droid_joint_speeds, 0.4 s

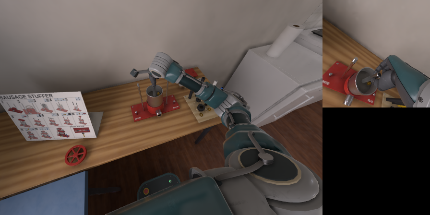R joints 48 40 -45 110 32 -89 49, 578 -141 237, 2 -1 -100, 100 -6 2, 2, tips 15 34 124, 16 58 125, 7 45 63, -10 43 56, -22 42 51. Torso joints 759. Base. Camera 121 -27 699, 53 -18 -83, -33 -94 0

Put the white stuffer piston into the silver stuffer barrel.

[-0.17, 0.00, -0.06, -0.07, -0.16, 0.20, 0.03, 1.00, 0.000, 0.000, 0.000, 0.000, 0.000, 0.000, 0.000, 0.000, 0.000, 0.000, 0.000, 0.000, 0.000, 0.000, 0.000, 0.000, 0.000, 0.000, 0.000]
